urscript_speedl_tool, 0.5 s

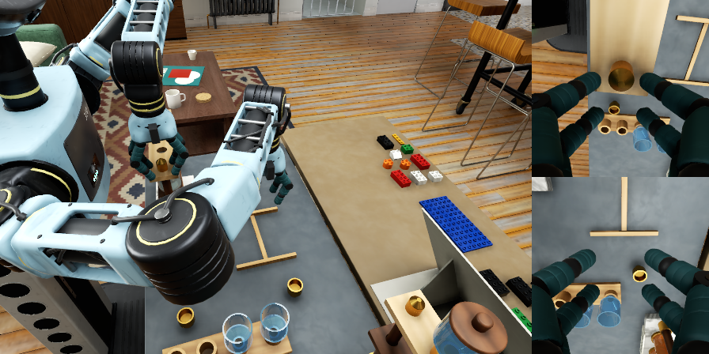R 3 500 500, 0 100 -1, 96 0 27, 41, tips 19 -28 131, 19 29 131, -19 29 131, -19 -28 131. L -208 436 517, -2 100 0, 94 2 35, 32, tips 18 24 131, 19 -24 131, -19 -23 131, -19 24 131. Base. Camera 731, 1 67 75, 100 -2 0

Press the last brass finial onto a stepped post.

speedl(in_tool([0.000, 0.000, 0.000, 0.00, 0.00, 0.00]), a=5) # right
rq_move(161) # right
set_thumb([0.000, 0.000, 0.000]) # right
set_index([0.000, 0.000, 0.000]) # right
set_middle([0.000, 0.000, 0.000]) # right
set_ring([0.000, 0.000, 0.000]) # right
speedl(in_tool([0.000, -0.001, -0.010, 0.00, 0.00, 0.00]), a=5) # left
rq_move(181) # left
set_thumb([0.000, 0.000, 0.000]) # left
set_index([0.000, 0.000, 0.000]) # left
set_middle([0.000, 0.000, 0.000]) # left
set_ring([0.000, 0.000, 0.000]) # left
set_base([0.000, 0.000, 0.000])
